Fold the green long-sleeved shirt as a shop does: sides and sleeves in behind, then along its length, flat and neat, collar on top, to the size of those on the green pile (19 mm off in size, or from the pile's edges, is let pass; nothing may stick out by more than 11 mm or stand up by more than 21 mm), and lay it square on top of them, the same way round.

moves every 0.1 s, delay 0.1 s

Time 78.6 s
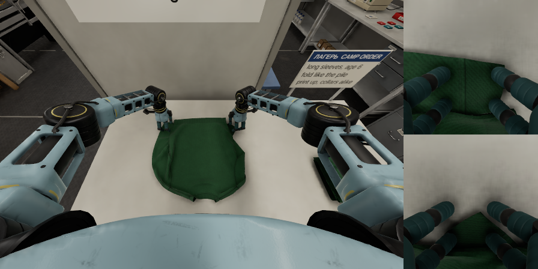C558 R546656362499600500523500403031t519477631i519524631m481524631r481477631e578570299 L449656362500600500505500600039t519527631i519472631m481472631r481527631e421570298 E500557

Lt500501500r500501500
hold
hold
Lt499501500
Rt500502500i500498500m500498500r500503500 Lt500498499i500505499m500504499r500496499
R500502499t500506498i500492498m500492498r500508498 Lt500493499i500512498m500511498r500489498
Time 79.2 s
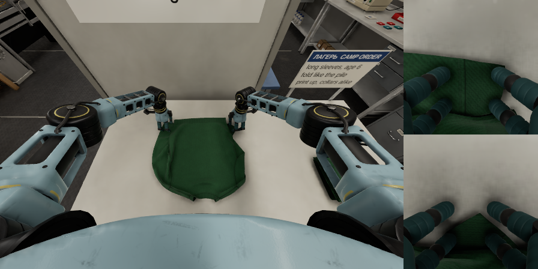C558 R546657363499600500523500403031t519477631i519524631m481523631r481477631e578571300 L449656363500600500505500600039t519527631i519472631m481472631r481527631e421570299 E500557

Rt500502500i500497500m500498500r500503500 Lt500489497i500518495m500518495r500483495
Rt500506499i500492498m500491498r500509498 Lt500489497i500517495m500517495r500483495
Rt500500501i500500501m500500501r500500501 Lt500488497i500517494m500517495r500483495
Rt500505499i500493499m500493499r500507499 Lt500494499i500508498m500507498r500493498
Rt500500501i500500501m500501501r500499501 Li500503500m500503500r500496500
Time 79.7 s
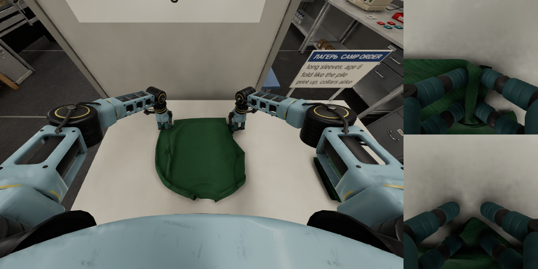C558 R546657363499600500523500403019t519482630i519517630m481517630r481483629e578571299 L449657363500600500505500600005t519514627i519492626m481491626r481509626e422570298 E500557

Rt500505498i500493498m500494498r500506498 Lt500500502i500498503m500500502r500500502
Rt500501500i500499500m500500501r500500501 Lt500501502i500497503m500499502r500501502
Rt500505498i500492497m500493498r500507498
Rt500499501i500501501m500501501r500499501 Lm500499501r500501501
Rt500504499i500493498m500494498r500506498 Lt500501501i500497501m500498501r500502501
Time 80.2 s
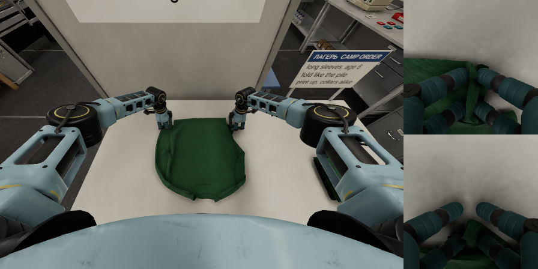C558 R546657363499600500523500403009t519486629i519512629m481512629r481488629e578571300 L449657363500600500505500600005t519512629i519491628m481490628r481510628e421570299 E500557

Rt500499501i500502501m500501501r500498501 Lt500502502i500496502m500497502r500503502
Rt500504499i500494499m500494499r500505499 Lt500499501i500501500m500502500r500498500
Rt500499501i500502502m500502502r500498502 Lt500498500i500504499m500504499r500496499
Rt500505498i500493498m500494498r500506498 Li500504499r500496499
Rt500499501i500501501m500501501r500498501 Lt500499500i500501500m500501500r500499500
Rt500504499i500494498m500494499r500505499 Lt500497500i500504499m500505499r500495499
Rt500498501i500502501m500501501r500498501 Lt500494498i500509496m500510496r500490496
Rt500504499i500493498m500493498r500506498 Lt500494498
Rt500499501i500502501m500501501r500499501 Li500508497m500509497r500491497
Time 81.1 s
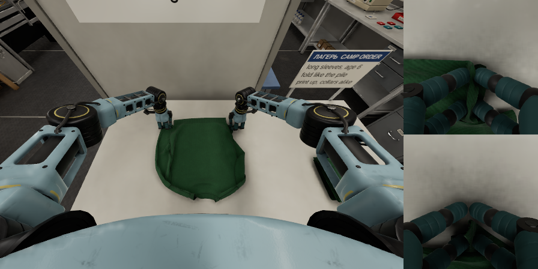C558 R546657363499600500523500403000t519490629i519505628m481508629r481491629e578571300 L449657363500600500505500600001t519510629i519493628m481491629r481509629e421570299 E500557

Rt500504499i500495498m500494498r500506498 Lt500491496i500514493m500515493r500485493
Rt500499501i500502502m500501501r500499501 Lt500488495i500518491m500519490r500480490
Rt500505498i500492497m500491497r500508497 Li500518490
Rt500499500i500501501m500499500r500500501
Rt500505498i500493497m500491497r500508497 Li500518491r500481490
Rt500500501i500501500m500499500r500500501 Li500517491
Rt500505499i500493497m500492497r500507497 Lm500518491r500482491
Rt500509496i500487493m500485493r500514493
Rt500503501i500500502m500503501r500499501 Lt500482491i500525484m500527484r500473484
Ri500500503r500496502 Lt500480489i500528481m500529480r500471480
Ri500500502 Li500529481m500530480r500470480
Rt500505500i500496500m500503501
Rt500506500i500495500
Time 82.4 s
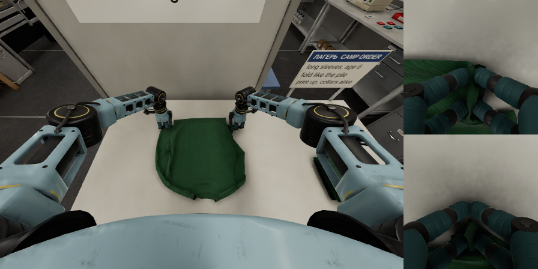C558 R546657363499600500523500403000t519492632i519506631m481510630r481490630e578571300 L449657363500600500505500600000t519509629i519493628m481492629r481508629e421570299 E500557

hold
Rt500504498i500495498m500499500r500501500
Rt500514493i500481490m500484494r500517493
Rt500523486i500469478m500471484r500529483
Rt500527482i500463471m500467477r500534477
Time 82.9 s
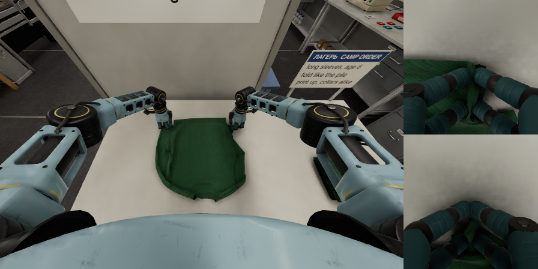C558 R546657363500600500523500403000t519494632i519505632m481508630r481492630e578570300 L449657363500600500505500600000t519509629i519493628m481492629r481508629e421570299 E500557

Rr500533477
Rm500468478
Rt500525484
R502501499 L498501498500499500500
R507499499 L495499498500498500500
R513497499500501500500 L489496497500495500500
R519495498 L484492497500493500500
R523492497 L480489496500491500500
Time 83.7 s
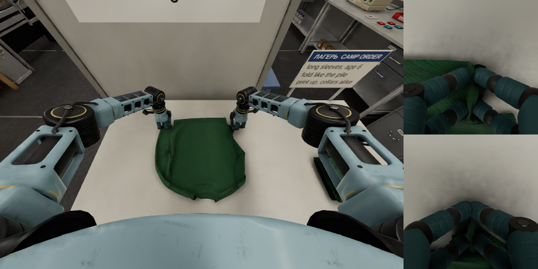C558 R549656362500600500523500403000t519495631i519504632m481508630r481492630e579570299 L448656362500600500503500600000t519509629i519493628m481492629r481508629e420570298 E500557

R526490497500502500500 L477487495500490500500
R528490496 L475487494500489500500
R529491497500502500500 L474489494500488500500
R529492496500502500500 L474491494500488500500e485492496
R528492496500503500500 L474493494500488500500
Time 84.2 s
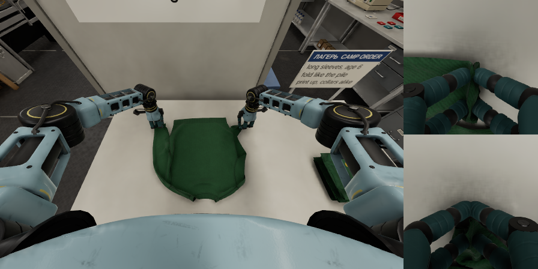C558 R559653362500600500521500402000t519495631i519504632m481508630r481492630e586568297 L439652361500600500488500599000t518509629i519493628m481492629r481508629e412567295 E500557

R528492494500503500500 L474494492500488500500
R528493493500503500500 L473495490499488500500
R528493492500503500500 L472495489499488500500
R528493492500504500500 L472495488499487500500
R528494491500504500500e516493491 L472495487500487500500
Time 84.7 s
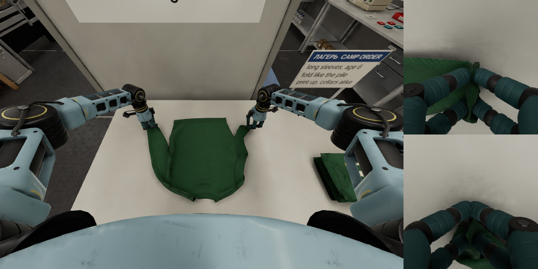C558 R570651360500600500517500401000t519495631i519504632m481508630r481492630e594566293 L428650358500600500473500596000t518509629i519493628m481492629r481508629e405564292 E500557

R528494490500505500500 L472496486500486501500
R528495489500504500500 L472497485500487500500
R528497489500505500500 L473498485500487500500
R526498489500504500500 L473499484500487500500
R526499489500505500500 L474500482500486500500
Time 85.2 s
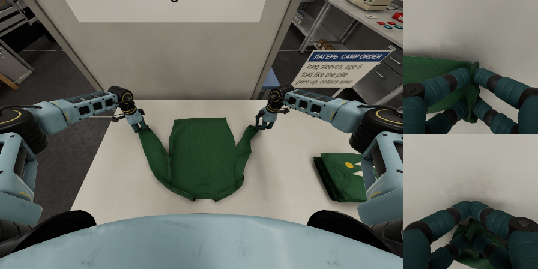C558 R581649357499600500511500401000t519495631i519504632m481508630r481492630e601563289 L418649353500600500456500590000t518509629i519493628m481492629r481508629e397562287 E500557

R525501487500505500500 L474501480500485500500
R526502486500505500500 L473502477500485500500
R526504484500505500500 L473504475500485500500
R525505484500505500500 L473505473499485500500
R524506484500505500500 L475506474499485500500
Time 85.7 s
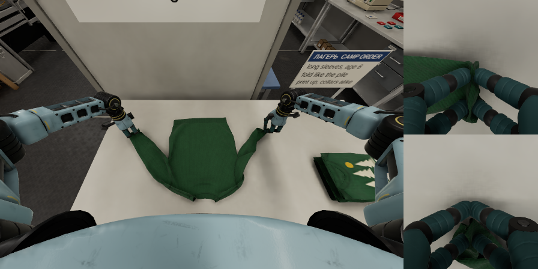C558 R591650352499600500504500400000t519495631i519504632m481508630r481492630e607563284 L407650345500600500439500579000t518509629i519493628m481492629r481508629e389561279 E500557

R522506485500505499500 L477506475499486500500
R519506486500505500500 L480505478500488500500
R516505488 L484504480500490500500
R512503491500503500500 L488503485500493500500
hold
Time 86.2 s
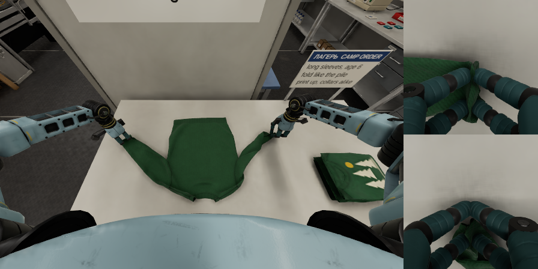C558 R599652347499600500498500400000t519495631i519504632m481508630r481492630e612563279 L399652336500600500426500568000t518509629i519493628m481492629r481508629e383560271 E500557

L497501495500498500500
R501500498
hold
hold
R502493499 L500494499500499500500
R504487499500501500500 L499489500
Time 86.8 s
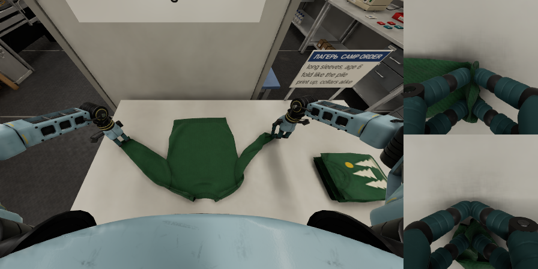C558 R600653346500600500497500400000t519495631i519504632m481508630r481492630e612563278 L398653335500600500425500566000t518509629i519493628m481492629r481508629e382560269 E500557

R506478498500502500500 L499482500500498500500
R507473498500503500500 L498478500500497500500
R507471498500504500500 L498476500
R507471498500504500500 L498477500
R505473498500504500500 L498479500500499500500
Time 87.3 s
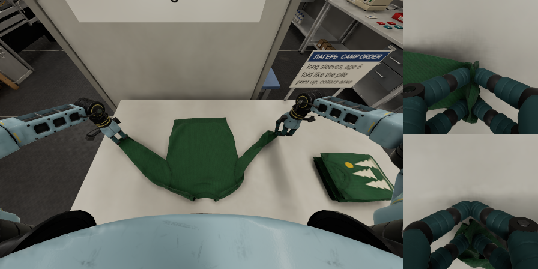C558 R602645346500600500494500400000t519495631i519504632m481508630r481492630e615560276 L397646335500600500423500564000t518509629i519493628m481492629r481508629e381558268 E500557

R504475498500504500500 L498481501
R503478497499504500500 L498483500
R502479497500504500500 L498484500
R502481497500504500500 L498485500e499492499
R502482498 L498487500
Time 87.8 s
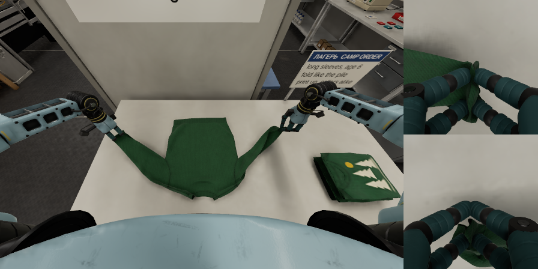C558 R603636346500600500489500401000t519495631i519504632m481508630r481492630e617557273 L396639336500600500423500563000t518509629i519493628m481492629r481508629e380556266 E500557

R502485498500503500500 L499489500
R501489498 L499492500
R500493498
L499497499
hold
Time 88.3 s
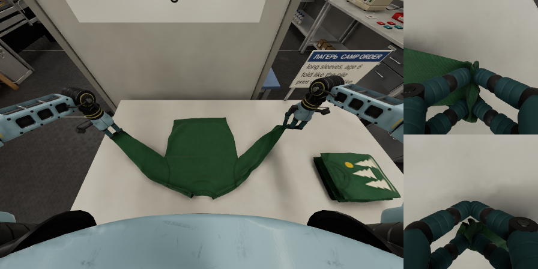C558 R604631345500600500485500401000t519495631i519504632m481508630r481492630e618555272 L396635336500600500423500563000t518509629i519493628m481492629r481508629e379554266 E500557

hold
hold
R497494499 L500501498
R493488498 L500504498
R488481498 L500507497
R485475497e500491502 L500509497
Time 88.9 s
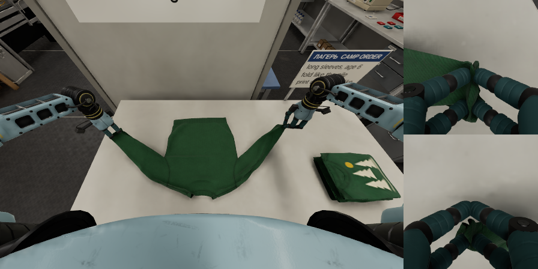C558 R603629345500600500485500401000t519495631i519504632m481508630r481492630e618554272 L396635336500600500423500563000t518509629i519493628m481492629r481508629e379554265 E500557

R481471497e500489501 L500510497
R478467497 L499511497
R474465496499499500500t499525484 L499512497
R472463496 L499513497
R470462496 L499514497
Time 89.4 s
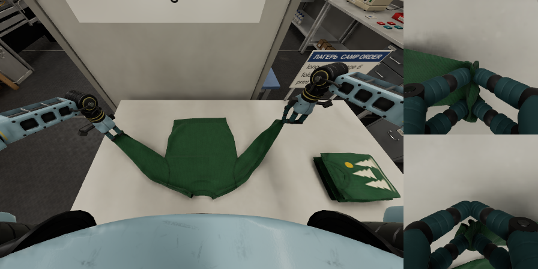C558 R596618344500600501485501401000t519495631i519504632m481508630r481492630e618551271 L396640335500600500423500563000t518509629i519493628m481492629r481508629e380556266 E500557

R469462497500499501500 L499513497
R468464496500499501500 L500513496
R467465497500498501500 L500512496
R467468497 L500511496
R467472497 L499509497
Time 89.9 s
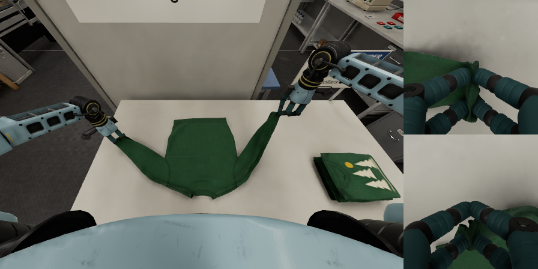C558 R584604343500600500487500401000t518495631i519504632m481508630r481492630e617547273 L395645334500600500423500563000t518509629i519493628m481492629r481508629e380557267 E500557

R467475497500499500500 L499508497
R467478497500499500500 L499507498
R466479497 L499507497501499500500
R465480497501499501500e487490515 L499506498
R464480497e486488515 L498506497
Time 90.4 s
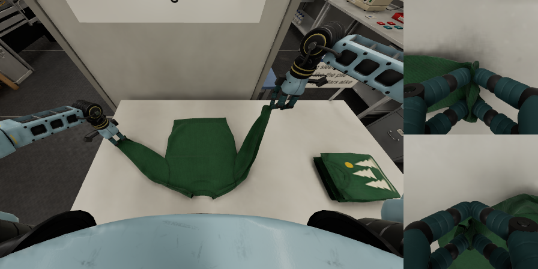C558 R571594343500600500489500401000t518495631i519504632m481508630r481492630e614544278 L395649334500600500422500563000t518509629i519493628m481492629r481508629e381558267 E500557

R463481497502498501500 L498506498500499500500
R462482497502498501500 L498506497
R460482497503499502500 L499505498500499500500
R460483497503499502500 L499505498500498500500
R459484497503499502500 L499504498
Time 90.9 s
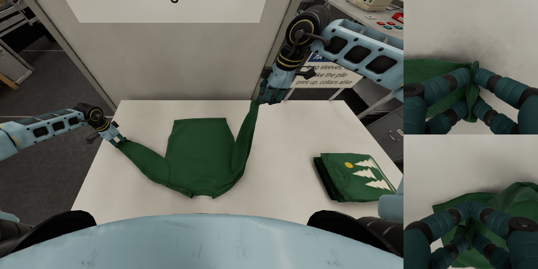C558 R555587342499600503490503401000t518495631i519504632m481508630r481492630e607539285 L394652333500600500422500562000t518509629i519493628m481492629r481508629e381559267 E500557

R459485497503499502500 L499504498
R459487497502499502500 L499503498
R459489497502499502500 L499503498500499501500
R459491498502498502500 L499503498
R459493498503498502500
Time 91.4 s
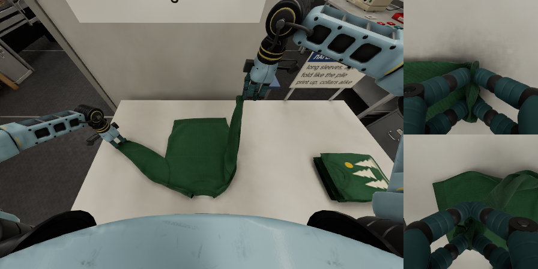C558 R540582341497600506492506401000t518495631i519504632m481508630r481492630e601537290 L394653333500600500421500561000t518509629i519493628m481492629r481508629e381560267 E500557

R460495498 L500501499500499500500
R460497498502499503500e476494513 L501501499
R459500498502499503500
R457502498502499504500
R456504497502498504500 L501500499
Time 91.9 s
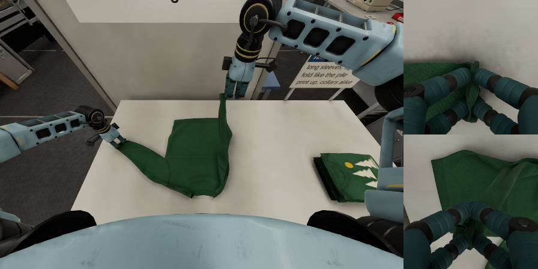C558 R524580341494599509493508401000t518495631i519504632m481508630r481492630e592535295 L394654332500600500420500560000t518509629i519493628m481492629r481508629e381560267 E500557

R454506497502498504500
R453508497502498504500
R453510498502498504500 L501500499
R454510498502498504500
R456510498502498505500
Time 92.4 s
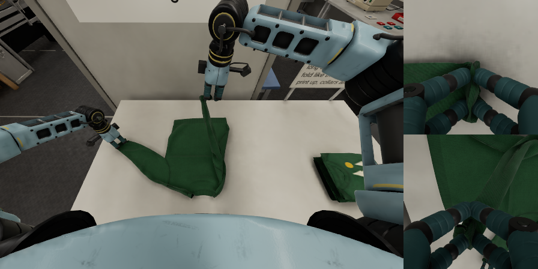C558 R506582340490599511495510401000t518495631i519504632m481508630r481492630e580535300 L394654332500600500420500560000t518509629i519493628m481492629r481508629e381560267 E500557

R459510498502498505500 L501500499
R463510498502499504500
R467510497502499504500
R472509498502499503500
R477508498502499503500
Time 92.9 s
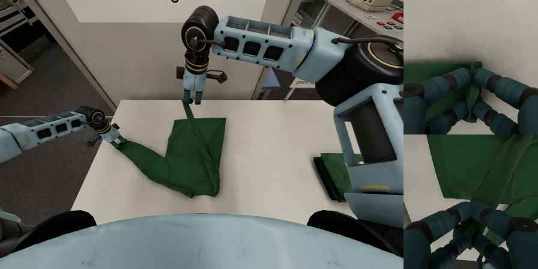C558 R490587340485598512497512401000t518495631i519504632m481508630r481492630e569537303 L394655332500600500420500560000t518509629i519493628m481492629r481508629e382560267 E500557

R485505498
hold
hold
hold
hold
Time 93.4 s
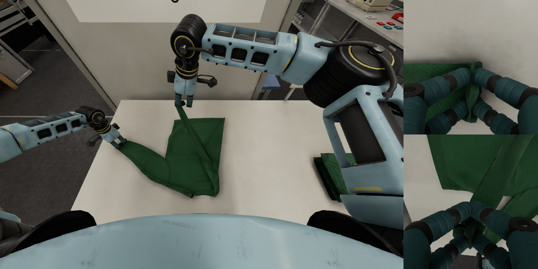C558 R483589340482597514497513401000t518495631i519504632m481508630r481492630e565538304 L394655332500600500420500560000t518509629i519493628m481492629r481508629e382560268 E500557

hold
hold
R502499499
hold
hold
R502499499
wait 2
R497503495499500501500
R492507490499499502500
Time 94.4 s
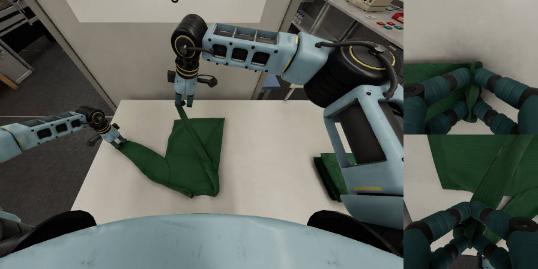C558 R484589340482597514497514401000t518495631i519504632m481508630r481492630e565538304 L394655332500600500420500560000t518509629i519493628m481492629r481508629e382560268 E500557

R485513484498498503500
R481516479498498503500
R478520476498498504500
R476522475498498504500
R476523476498498505500
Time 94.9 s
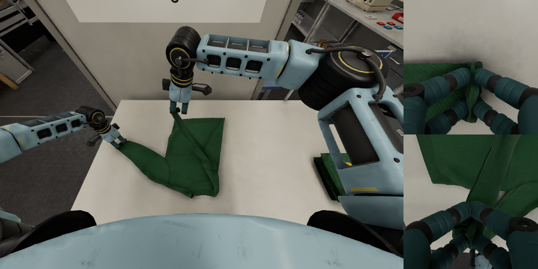C558 R478593334479597511499511401000t518495631i519504632m481508630r481492630e563541304 L394655332500600500420500560000t518509629i519493628m481492629r481508629e382560268 E500557

R476523478498498505500 L502499499
R478523481498498505500
R479523483498498504500
R479524484499498504500
R480525485499498504500
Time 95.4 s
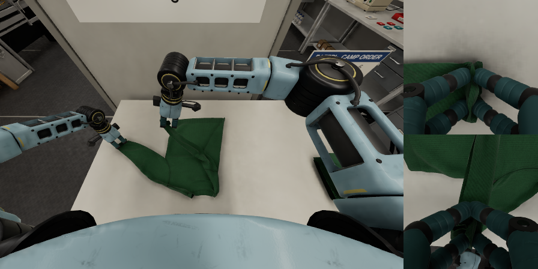C558 R468603326473596508501508400000t518495631i519504632m481508630r481492630e558546305 L394655332500600500420500560000t518509629i519493628m481492629r481508629e382560268 E500557

R480526487499498504500
R481526487499498504500
R483524489499498504500
R484522490499498504500
R487519492
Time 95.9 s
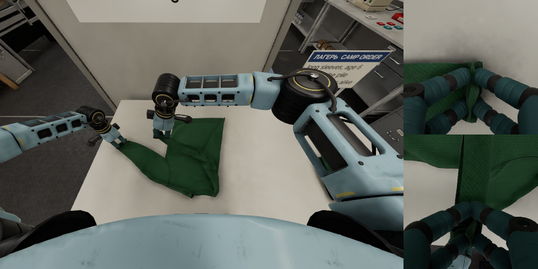C558 R460613321469595505503507400000t518495631i519504632m481508630r481492630e553552305 L394655332500600500420500560000t518509629i519493628m481492629r481508629e382560268 E500557

R490515493500499503500
R494509495
R498505497
hold
hold
